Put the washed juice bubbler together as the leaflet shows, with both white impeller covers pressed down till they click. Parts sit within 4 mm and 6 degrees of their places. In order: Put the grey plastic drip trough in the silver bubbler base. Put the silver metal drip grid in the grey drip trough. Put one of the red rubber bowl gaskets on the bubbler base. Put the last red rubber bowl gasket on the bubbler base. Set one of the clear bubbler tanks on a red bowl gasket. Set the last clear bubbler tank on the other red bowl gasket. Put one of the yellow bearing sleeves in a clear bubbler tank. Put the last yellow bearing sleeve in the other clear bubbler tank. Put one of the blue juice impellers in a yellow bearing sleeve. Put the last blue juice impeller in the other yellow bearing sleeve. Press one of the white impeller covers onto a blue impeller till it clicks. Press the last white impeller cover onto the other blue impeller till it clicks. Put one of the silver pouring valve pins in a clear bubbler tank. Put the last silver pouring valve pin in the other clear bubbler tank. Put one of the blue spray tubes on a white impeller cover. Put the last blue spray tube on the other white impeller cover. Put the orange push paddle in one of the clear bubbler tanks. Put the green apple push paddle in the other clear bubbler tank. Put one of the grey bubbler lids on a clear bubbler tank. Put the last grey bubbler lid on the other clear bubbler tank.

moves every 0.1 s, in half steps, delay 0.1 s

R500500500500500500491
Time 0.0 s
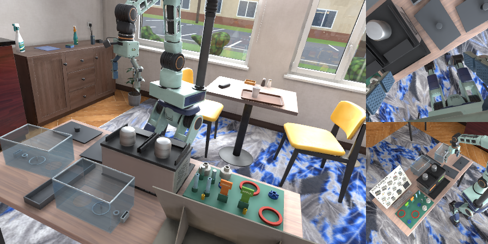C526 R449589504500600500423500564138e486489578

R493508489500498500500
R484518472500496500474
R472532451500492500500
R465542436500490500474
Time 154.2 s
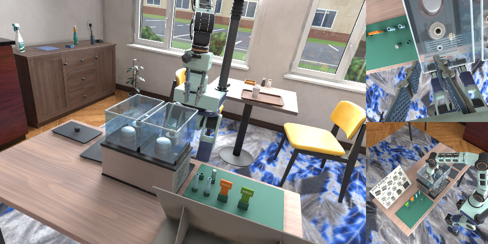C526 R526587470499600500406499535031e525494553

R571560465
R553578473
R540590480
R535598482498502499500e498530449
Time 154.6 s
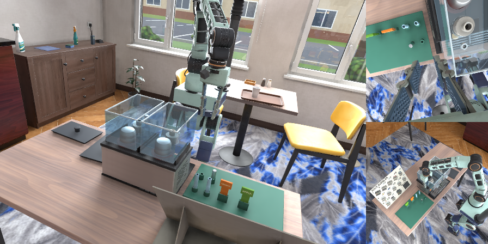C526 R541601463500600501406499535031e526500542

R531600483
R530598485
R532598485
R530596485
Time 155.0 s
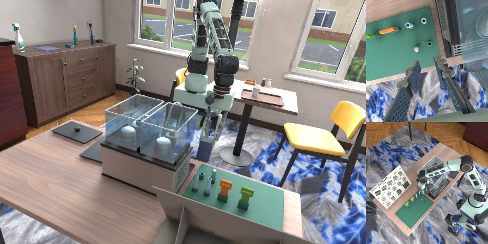C526 R548623460500600501407499536031e527508530

R528592484
R526582485498502499500
R517566493
R508546496
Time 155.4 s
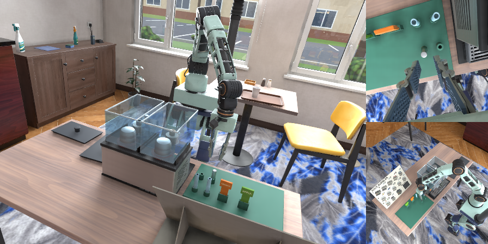C526 R554642456500600501407500537031e531517520

R503524499
R500506500500500500500
hold
hold
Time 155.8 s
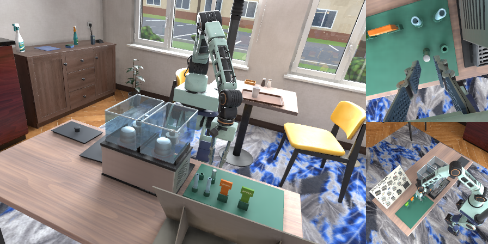C526 R555647456500600500407500537031e531519518

R501518498
R501538498
R501548498
R500546500
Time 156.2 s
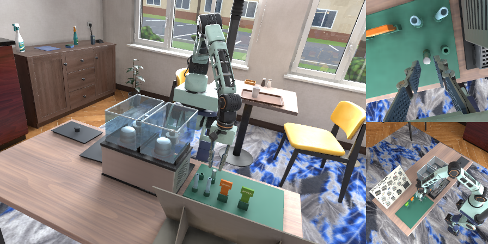C526 R555653456500600501407500537031e532523515

R500536500
R500526500
R500514500
hold
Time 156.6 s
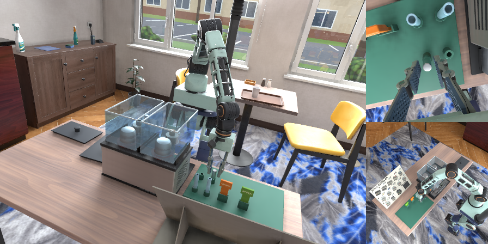C526 R555659456500600500407500537031e533526513

hold
R500498500500500500469
hold
hold
hold
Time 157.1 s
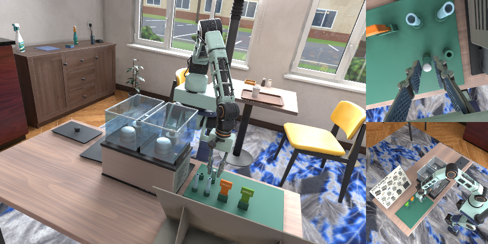C526 R555659456500600500407500537018e533526513

hold
hold
hold
hold
R500480500
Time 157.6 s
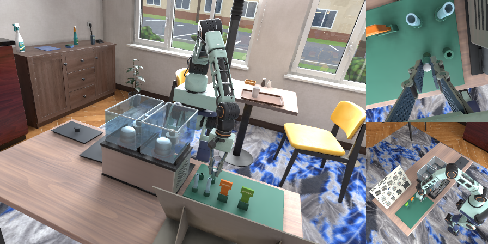C526 R555659456500600500407500537017e533526513

R500458500
R497440501
R494434504
R487422508
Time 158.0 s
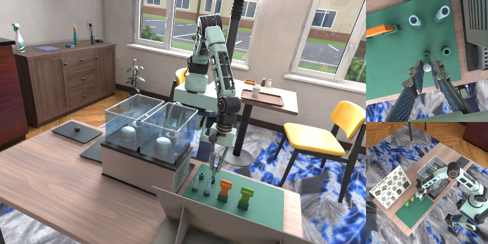C526 R554650456500600500407500537017e532519518

R479412514e475452544
R472404516e472450552
R467402516
R469404517
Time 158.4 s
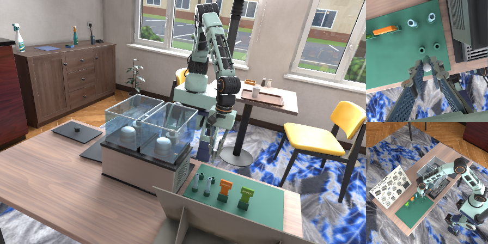C526 R549630459500600500407500537017e527508529

R469402517
R468402519
R468400519
R471404518
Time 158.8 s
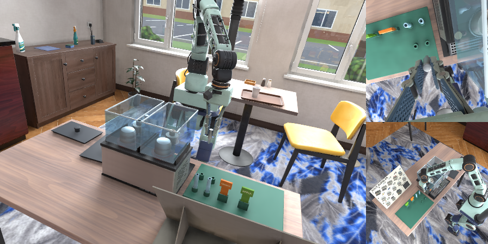C526 R542609463500600500407500537017e525499542

R469402517
R466404518
R461408521
R446422528500500500500
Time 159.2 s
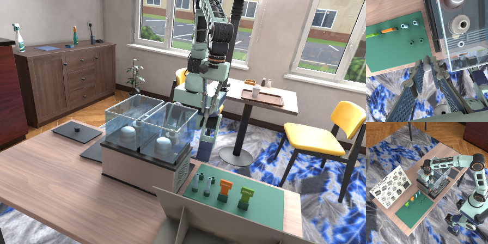C526 R535588467500600500407500537017e525494553

R430444540
R420480545
R422512546
R435544537
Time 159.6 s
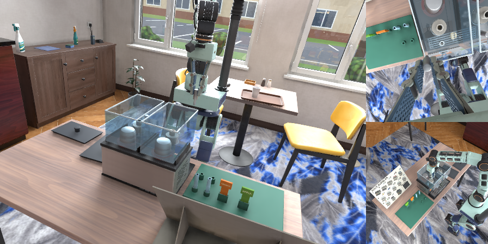C526 R520579476500600500407500537017e525491563

R451568528
R474580515
R492586506
R500586500
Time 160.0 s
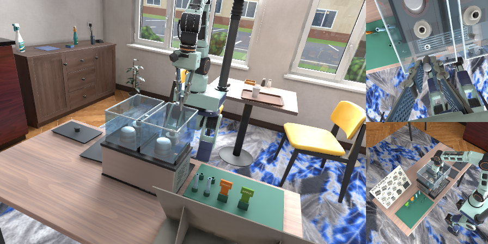C526 R511593481500600500407500537017e522492561

R500580500
R500564500
R500546500
R500526500
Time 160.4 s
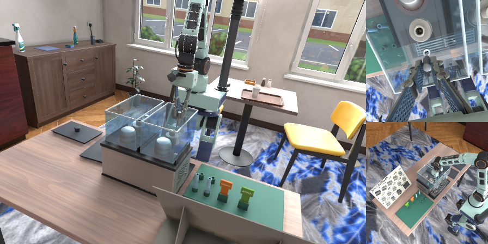C526 R511609481500600500407500537017e520494555

R500512500
hold
hold
hold
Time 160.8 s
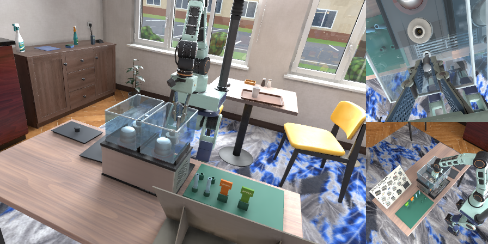C526 R511612481500600500407500537017e519494554

R500504500500498500500
R501508498500496500500
R501510498500496500500
R500510500500496500500
R501510503500494500500
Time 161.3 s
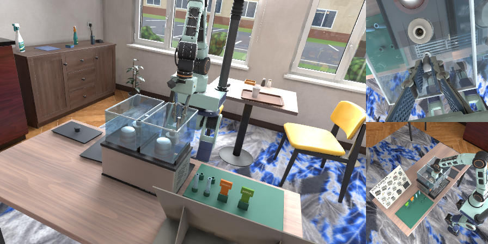C526 R511614481500600500406500534017e519495553

R500508500
R500508500500496500500
R500508500500496500500
R500506500
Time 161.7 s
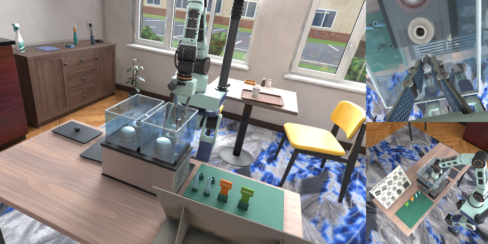C526 R511616481500600500405500531017e518495552

hold
hold
hold
R500510500
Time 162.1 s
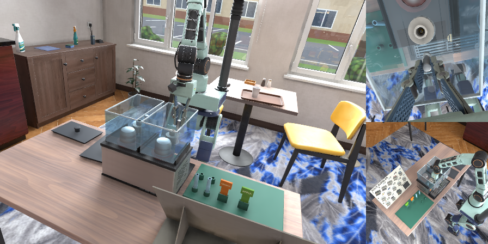C526 R511617481500600500405500531017e518495552

R500522500
R500524500
R500518500500500500511
R499510502
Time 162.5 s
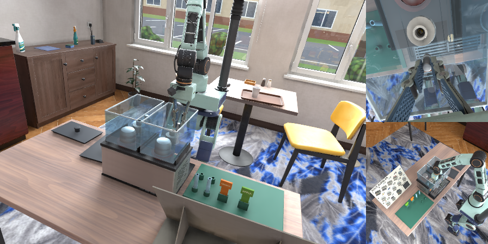C526 R511621481500600500405500531020e517497550

hold
R500500500
R500496500
R500478500
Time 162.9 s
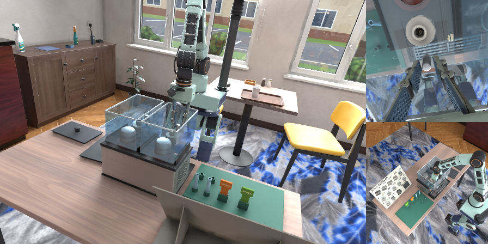C526 R511621481500600500405500531028e517497550

R500454500
R502430501
R501414498
R504406495
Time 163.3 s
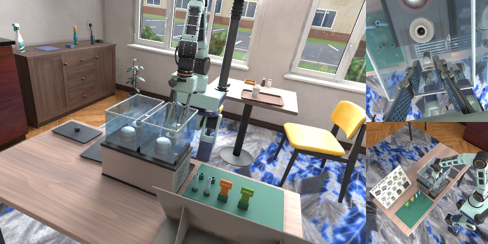C526 R511607481500600500405500531028e520493557

R511406487502498501500
R528422467502488501500
R543444447500478500500
R553468429500472500500
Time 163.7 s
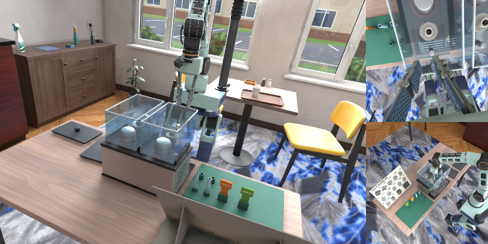C526 R517590474499600500403499523028e523493558

R559488423500470500500
R562508422501470498500e489534427
R561526425500470500500e489540425
R551548435500474500500e496542429
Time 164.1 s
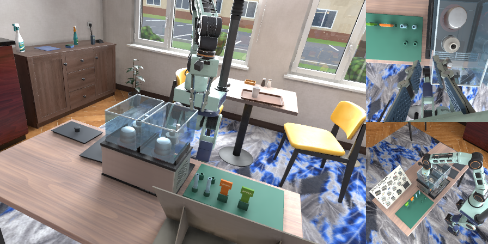C526 R530591458499600501400499500028e521500542

R543568447498480499500
R536584455498484499500
R529590463498488499500
R526592466498488499500
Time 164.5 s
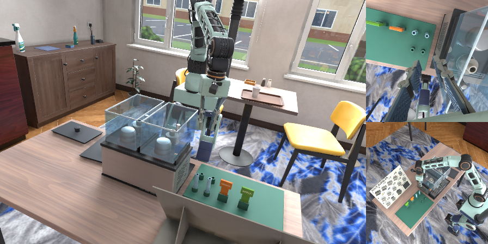C526 R538607448499600501401500487028e521509529

R525592468498488499500
R523594468498488499500
R525592468498488499500
R523588470498488499500
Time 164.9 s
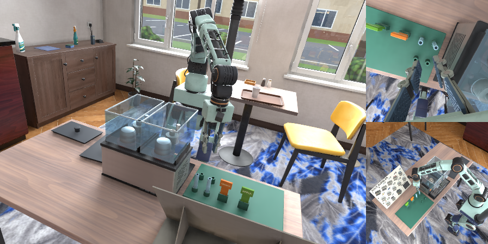C526 R543628441500600501402500478028e523521517

R521576473498488499500
R514560484
R507544492
R501522496
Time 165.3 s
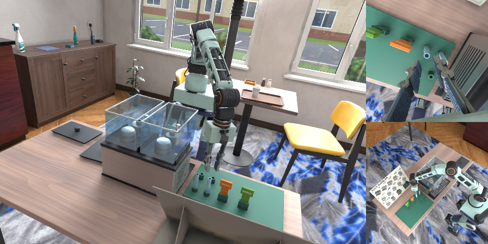C526 R547641436500600501404500473028e525530510

hold
hold
hold
R498520499
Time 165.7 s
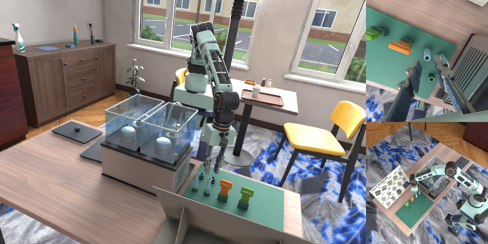C526 R547642437500600501404500473028e525530510

R499540497
R501550498
R503548499
R500538500
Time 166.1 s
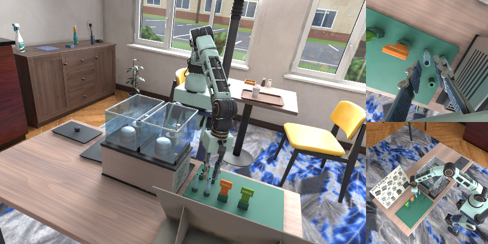C526 R547652436500600501404500473028e525535507

R499528502
R500514500
hold
hold
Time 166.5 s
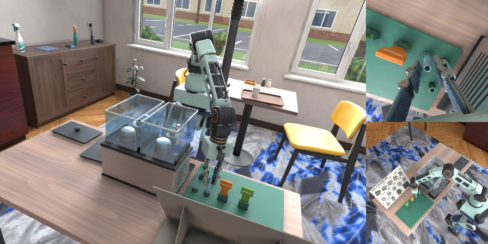C526 R547656436500600501404500473028e526537506

R500500500500500500472
hold
hold
hold
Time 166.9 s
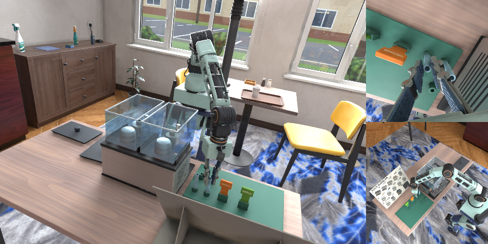C526 R547656436500600500404500473015e526537506

hold
hold
hold
hold
R500478500
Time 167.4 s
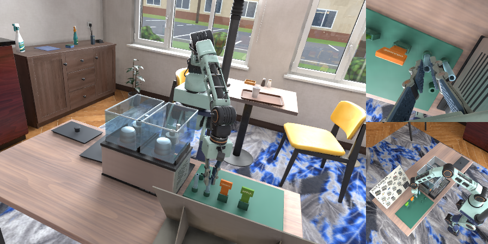C526 R547656436500600500404500473014e526537506

R500456500
R500440500
R500432500
R497416501
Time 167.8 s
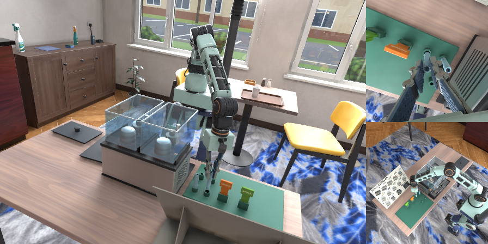C526 R547644436500600500404500473014e525531510

R494402504e488456530
R486396510500504500500
R475398517500512500500
R470402522503516499500
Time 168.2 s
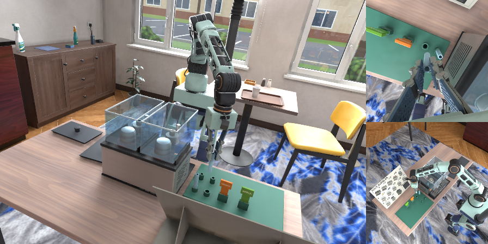C526 R544622438500600499403500477014e523520518

R464402526502516501500
R461400527502518501500
R463402530502518501500
R464406526502516501500
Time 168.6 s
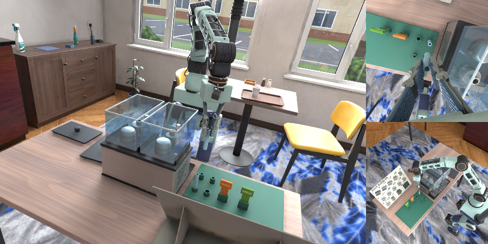C526 R536600444500600500401500490014e521509529

R461402527502518501500
R461402527500518500500
R460406527500518500500
R456408530502520501500
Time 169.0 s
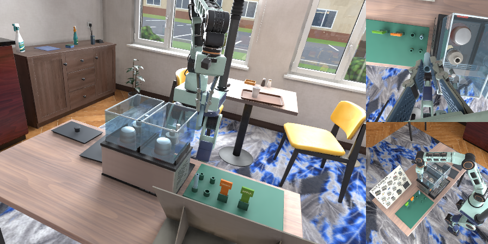C526 R527579450500600499400500503014e521502538

R452422537502524501500
R444476542502526501500
R436530546502528501500
R442570540501524498500
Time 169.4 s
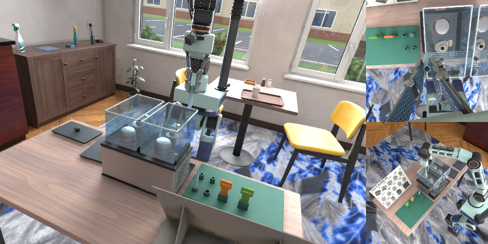C526 R515573459500600500403500523014e519497547

R451584534500520500500
R461588529500518500500
R470580522500516500500
R483566513
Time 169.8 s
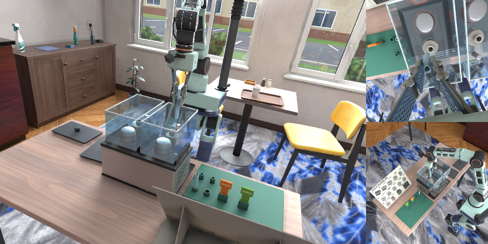C526 R506591465501600500407500536014e517497549

R492550506
R497530501499500502500
R500512500
R502502501
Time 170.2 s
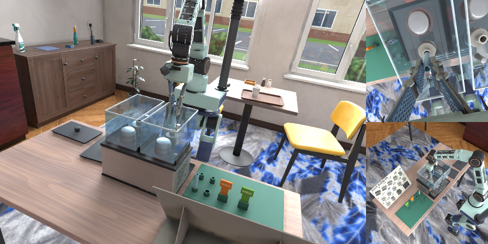C526 R505598466500600500407500537014e516497548

R500500500
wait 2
R500506500501498498500
R501510498499496497500
R499512497499496497500
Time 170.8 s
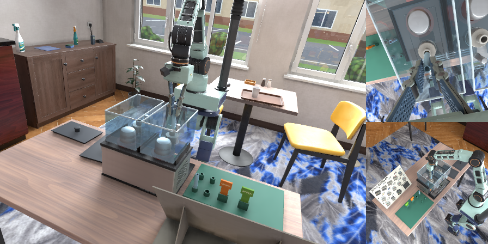C526 R505599466501600500406501535014e516498548

R500510500500496500500
R500510500500496500500
R500508500500496500500
R500508500500496500500
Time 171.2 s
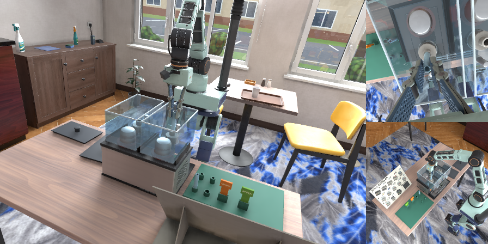C526 R505601466501600500405501533014e515498547

R500510500500494500500
hold
hold
hold
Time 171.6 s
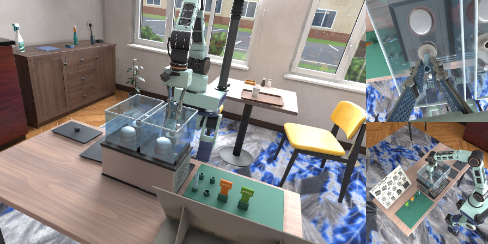C526 R505603466501600500405501530014e515499546

R500508500e492504499
R500516500
R500516500
R502512501500500500513
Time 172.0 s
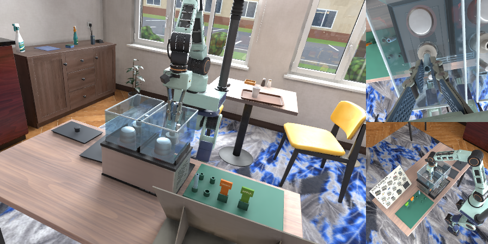C526 R505605466501600500405501530014e514499546

R500506500
hold
hold
R500496500
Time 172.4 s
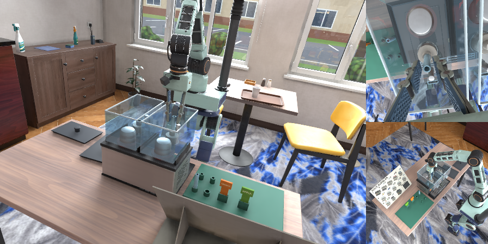C526 R505606466501600500405501530028e514500545

R500478500
R503454499
R508434494
R520430485
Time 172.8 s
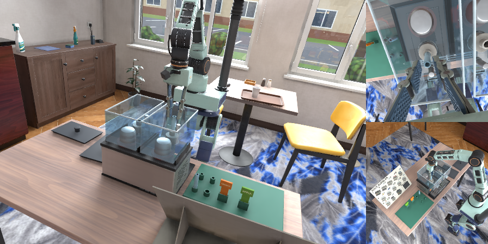C526 R506597465501600499405501530028e515498548

R544450464502504501500
R568478442502506501500
R579496434501506503500
R579502434499506502500
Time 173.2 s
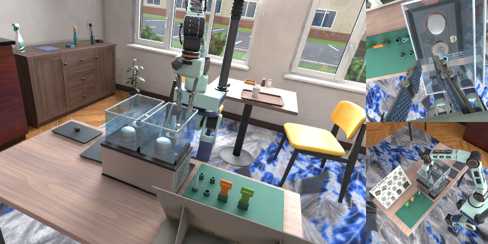C526 R518590455500600501406500534028e519501541

R579506434498506499500
R571518437500504500500
R550546458500502500500
R527572477498502499500
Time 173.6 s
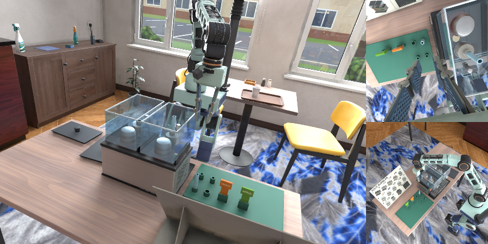C526 R533595442500600501407499537028e524510528

R507584492
R503588499
R500584500
R499582502
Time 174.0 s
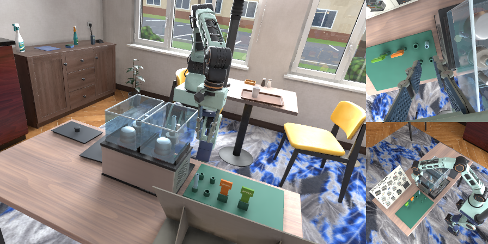C526 R535613441500600500407500537028e523514523

R499586502
R500584500e491528476
R500584500
R498576499
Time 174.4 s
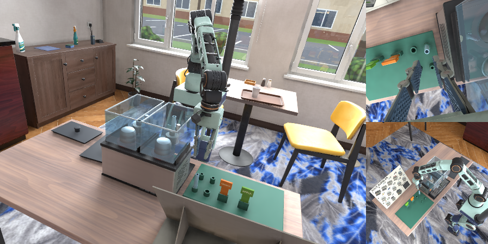C526 R534632441500600501407500537028e522521518

R500560500
R499546502
R499524502
hold
